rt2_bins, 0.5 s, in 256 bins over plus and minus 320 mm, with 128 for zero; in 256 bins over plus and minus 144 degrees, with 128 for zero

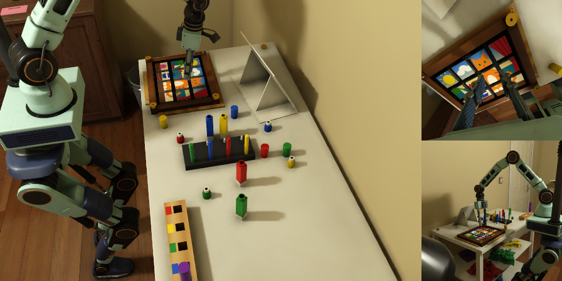R 461 191 888, -17 4 -98, -26 -97 0, 37. Base. Camera 385 -949 1730, 8 68 -73, 99 -17 -4

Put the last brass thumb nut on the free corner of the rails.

0 128 128 128 128 128 128 186 128 154 128
